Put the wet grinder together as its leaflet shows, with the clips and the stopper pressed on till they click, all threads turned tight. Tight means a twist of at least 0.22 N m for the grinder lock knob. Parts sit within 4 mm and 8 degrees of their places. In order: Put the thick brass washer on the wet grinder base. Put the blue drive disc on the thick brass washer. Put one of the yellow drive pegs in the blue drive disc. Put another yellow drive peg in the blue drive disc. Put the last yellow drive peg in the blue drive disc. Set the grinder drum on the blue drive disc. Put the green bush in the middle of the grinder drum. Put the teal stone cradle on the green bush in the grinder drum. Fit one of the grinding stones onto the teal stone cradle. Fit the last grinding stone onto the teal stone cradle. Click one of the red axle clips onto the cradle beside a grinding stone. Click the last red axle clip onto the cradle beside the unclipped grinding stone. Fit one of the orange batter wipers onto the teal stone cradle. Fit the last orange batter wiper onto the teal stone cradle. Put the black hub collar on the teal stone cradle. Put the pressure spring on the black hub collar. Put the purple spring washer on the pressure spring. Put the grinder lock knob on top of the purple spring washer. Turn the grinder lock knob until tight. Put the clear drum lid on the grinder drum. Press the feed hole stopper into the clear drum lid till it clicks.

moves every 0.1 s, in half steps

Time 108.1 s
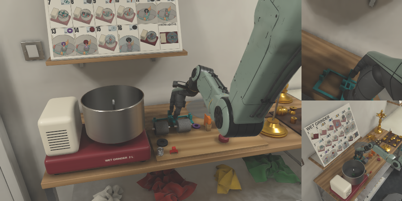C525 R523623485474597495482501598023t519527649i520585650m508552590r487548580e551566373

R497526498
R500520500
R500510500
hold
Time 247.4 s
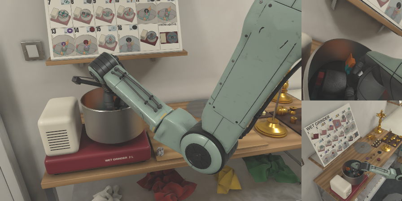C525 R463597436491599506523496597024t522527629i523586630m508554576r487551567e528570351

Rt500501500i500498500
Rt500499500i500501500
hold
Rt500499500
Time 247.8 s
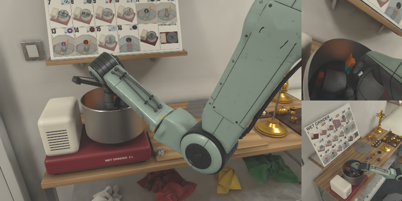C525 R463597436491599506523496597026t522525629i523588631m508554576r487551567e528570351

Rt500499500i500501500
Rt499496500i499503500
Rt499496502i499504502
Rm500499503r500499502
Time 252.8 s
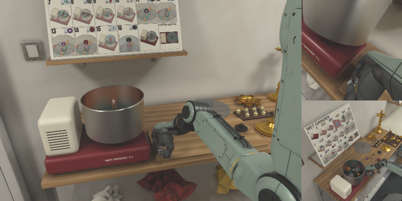C525 R504631423483598495458497591010t523535628i524575630m508553586r487548576e557574318

R499428495499506502500t500503499i501496499m500500496r500500497
R496412491498510503500t500503499m500500496r500500497
R497404489498512503500m500500496r500501497
R497402489498512503500m500500496r500501497
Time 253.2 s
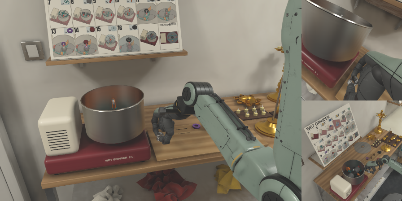C525 R504612421481598496465497594009t522536628i524575630m508553581r487549572e558574317

R494402490497512505500r500501497
R493400491497512505500m500501497
R487402495496516502500r500501498
R478406498496518502500
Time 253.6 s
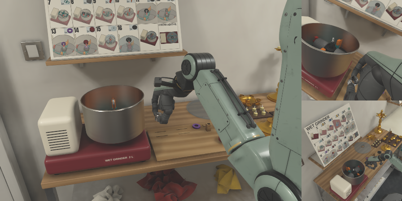C525 R502590419477597497475497597010t522536628i524575630m508554577r487550569e557575321

R458414508497522501500
R443424517498528499500m500500499r500502499
R427446529497530498500
R415468538497532498500
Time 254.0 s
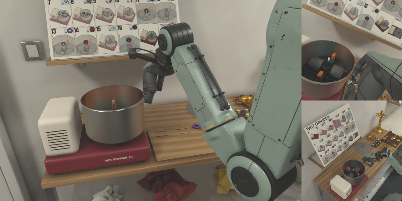C525 R491574422477597500496499600010t522536628i524575630m508554576r487552567e548575338

R410486542498532496500
R410500542499530495500
R414510542499530495500
R421516539501530494500
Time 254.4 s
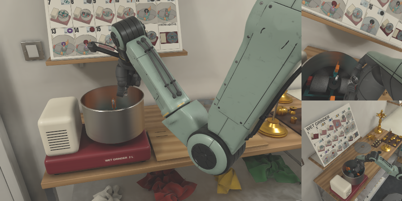C525 R471574432481598503520500598010t522536628i524575630m508554576r487552567e530570352

R442522526505524496500
R467524513505516499500
R487516506
R499504502503502499500
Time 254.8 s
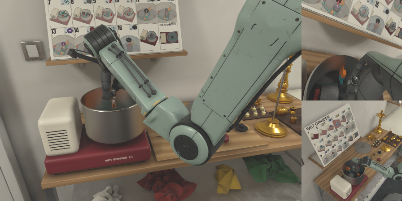C525 R462578436484598508533497594010t522536628i524575630m508554576r487552567e523567355

hold
hold
R500514500
R500528500
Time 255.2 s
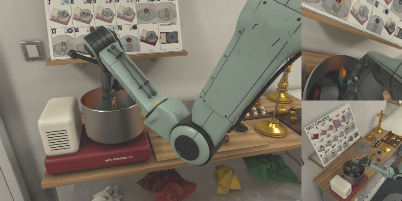C525 R462579436485598509534496594010t522536628i524575630m508554576r487552567e523568354

R500532500
R500534500
R500538500
R500540500
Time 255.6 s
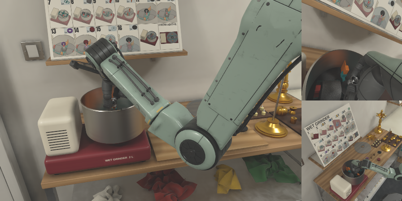C525 R462587436485598509533497594010t522536628i524575630m508554576r487552567e526569352

R500534500
R500524500
hold
R500502500
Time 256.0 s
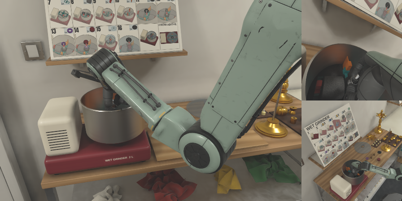C525 R462593436485598509533497594010t522536628i524575630m508554576r487552567e527570351

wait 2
Rt500501499i500498499
Rt501500500i500499500
Rt500499500i500501500
hold
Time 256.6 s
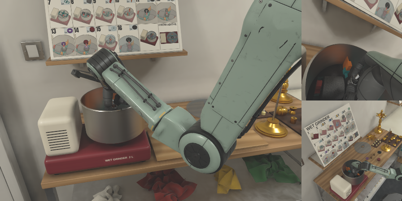C525 R462593436485598509533496594011t523535628i524576631m508554576r487552567e527570351

Rt499498500i500501500
Rt500498500i500501500
Rt500495500i499505499m500500501r500500501
Rt500496500i499505500m500499506r500498505
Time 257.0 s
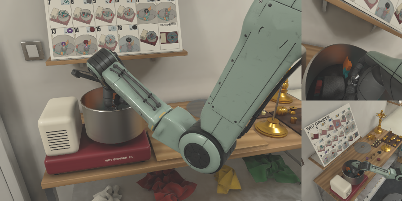C525 R462593436485598509533496594015t522532628i524579630m508554576r487552567e527570351

Rt500498500m500498509r500498506
Rm500498509r500499506
R500486500m500500507r500499506
R503462499m500501505r500499506
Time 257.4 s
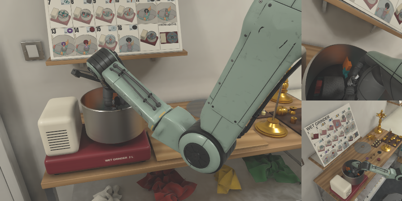C525 R462592436485598509533496594018t522530628i523582631m508552586r487550575e527570351

R514448504501498503500r500498505
R538448511503494507500
R561450518505490508500t500497500i500504499
R581452525506488510500t500496500i499505499
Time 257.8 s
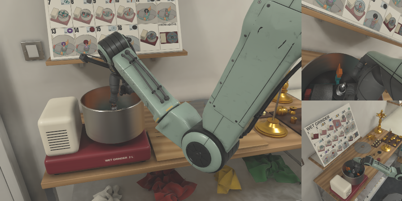C525 R470580439480597511529495595019t522529628i523583630m508553589r487548580e530570352

R592462529507486509500t500496500i499504500
R598476531506484506500
R598494531502482501500
R597510532500482496500
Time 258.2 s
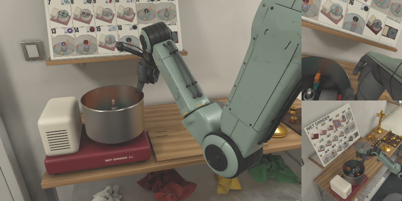C525 R491574446474596510517494598025t522526628i522587630m508553589r487548580e541573350

R595520531501482491500
R595530531500482488500
R591538531500484488500
R586546528500486488500
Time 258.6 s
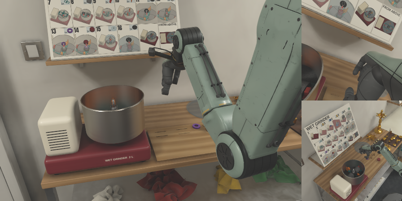C525 R512581453480598507503493600025t522525628i522587630m508553589r487548580e548573348

R581556528499486490500
R577566527499486490500
R571572526501488491500
R563578526500490493500
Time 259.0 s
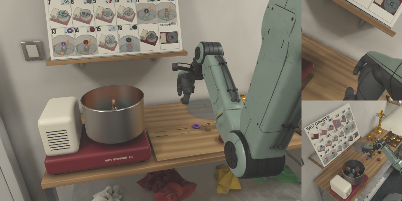C525 R530595459486599504491495599025t522525628i522587630m508553589r487548580e552574348

R558582523499492495500
R552586522500492496500
R548588522500492496500
R544588519500494496500
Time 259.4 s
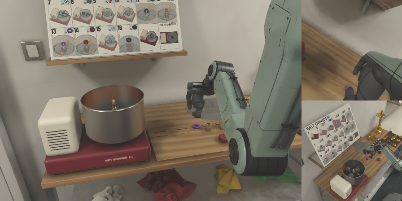C525 R542614464489599502484496599025t522525628i522587630m508553589r487548580e554573349

R535578516500496496500
R523562512499496497500
R515538506
R505514503
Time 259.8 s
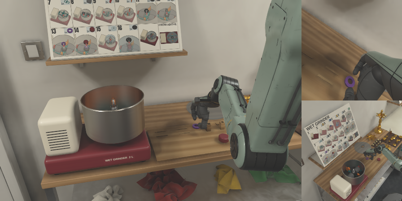C525 R549628466491600501481497598025t522525628i522587630m508553589r487548580e555573352

R500502500
hold
hold
R497512512
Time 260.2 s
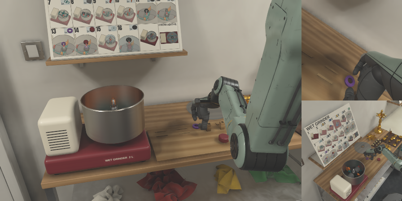C525 R549629466491600501481497598025t522525628i522587630m508553589r487548580e555573352

R495526520
R496530514
R500524504
R500512500
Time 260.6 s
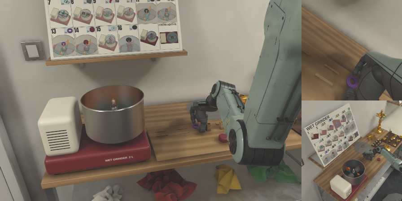C525 R548634470491600501481497598025t522525628i522587630m508553589r487548580e555572355

hold
hold
Rt500502500i500498500
Rt500505500i501495500
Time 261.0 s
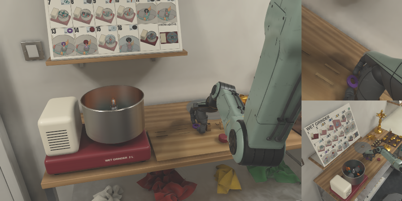C525 R548635469491600501481497598025t522526628i522587630m508553589r487548580e555572355

hold
R500500500i501495500
Rt500502500i500495500
Rt500497500i500499500
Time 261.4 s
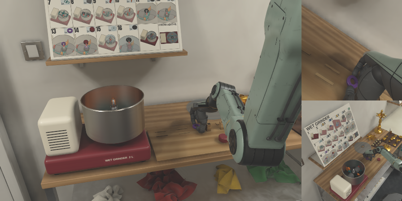C525 R548635469491600501481497598018t522530629i523581631m508553589r487548580e555572355

Rt500500499i500499499m500500499r500500499
Rt500503499i500497498m500500496r500500497
Rt501505499i501495498r500500496
R500498500m500500496r500500496
R500490500t500505499i501494498m500500496r500500496
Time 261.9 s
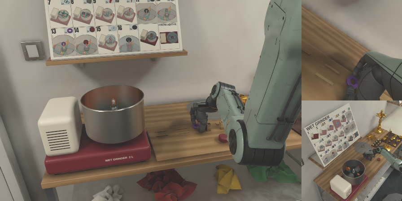C525 R548635469491600501481497598017t523530628i523580630m508553585r487548576e555572355

R497470498m500500496r500500497
R487448495i501493498m500500496r500500497
R470426487m500500496r500501497
R454414479
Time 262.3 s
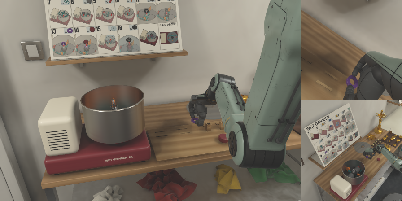C525 R545624468491600502481497598016t523531629i523580630m508553580r487548572e555573353

R445410474500498500500m500500497r500501497
R443410475
R443410475m500501498r500501498
R441412474497498501500
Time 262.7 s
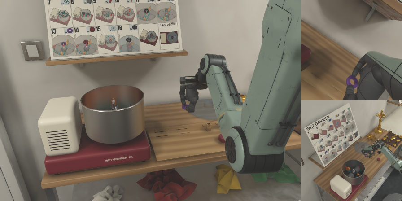C525 R533604463491600502481496598016t523531629i523580630m508553577r487550569e552573350

R437416474497496501500r500502499
R432420473499496502500
R424426471499494502500
R419434468499494502500
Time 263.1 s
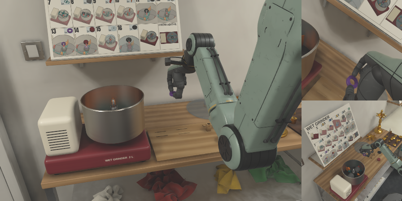C525 R518586456491600502478496597017t523531629i523580630m508554576r487552568e549572353

R413444467498492503500
R407456468498490503500
R402468465497490501500
R400478464497490501500
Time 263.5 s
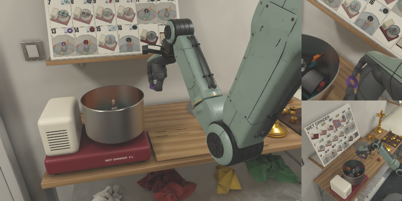C525 R497576448490600500472497596017t523531629i523580630m508554576r487552568e542571357

R399490465499492502500
R398500464499492502500
R400510464500494500500
R406520467500496500500
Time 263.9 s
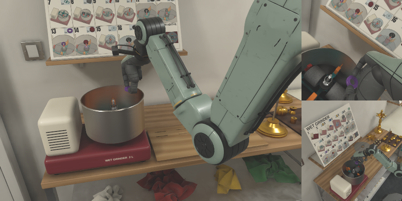C525 R475575440490600500467497594017t523531629i523580630m508554576r487552568e535570357

R425522474500496500500
R449518481
R475510492502500501500
R494504499
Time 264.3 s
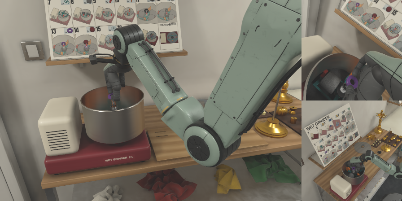C525 R462579436491600500465497594017t523531629i523580630m508554576r487552568e531570355

hold
hold
R500512500
R500524500
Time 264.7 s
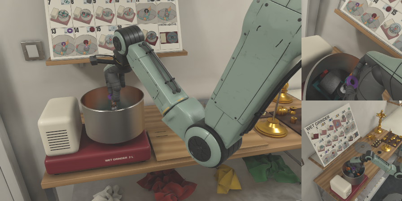C525 R463581436491600500465497594017t523531629i523580630m508554576r487552568e531570355

R500526500
R500524500
R500524500
R500522500
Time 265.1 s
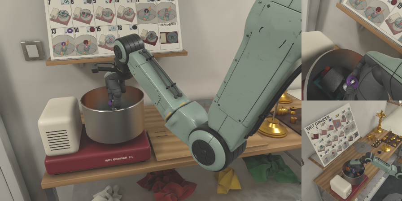C525 R463586436491600500465497594017t523531629i523580630m508554576r487552568e533571353

R500512500
hold
hold
hold
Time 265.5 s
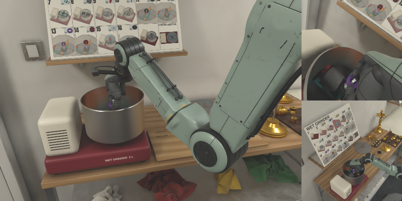C525 R463588436491600500465497594017t523531629i523580631m508554576r487552568e534571352

Rt500503499i501497499
Rt500499500i500499500
Ri500501500
hold
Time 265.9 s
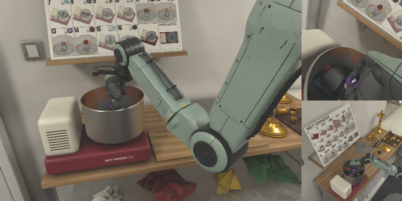C525 R463588436491600500465497594018t523530629i523581631m508554576r487552568e534571352

Rt500499500i500501500
Rt500498500i500501500
Rt500495500i499506499m500500501r500500501
Rt500496500m500499506r500498505
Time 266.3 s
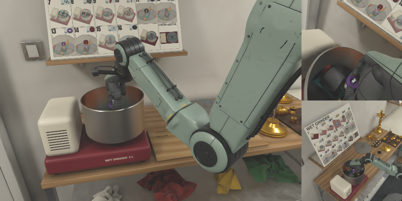C525 R463588436491600500465497594024t522527629i523585630m508554577r487551568e534571352

Ri499504500m500498509r500499506
Rm500498509r500499506
R503488499500498500500m500500507r500499506
R505466499r500498505
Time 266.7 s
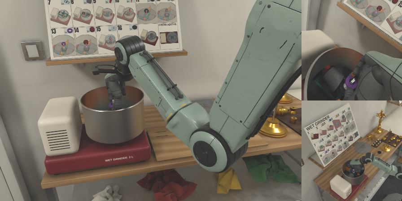C525 R463586436491600500465497593025t522525629i522587631m508552588r487549577e534571352

R519454495500496500500r500499504
R547452488499492502500m500500501
R572456485497486501500t500497500i500502500m500500501
R587462482497484501500
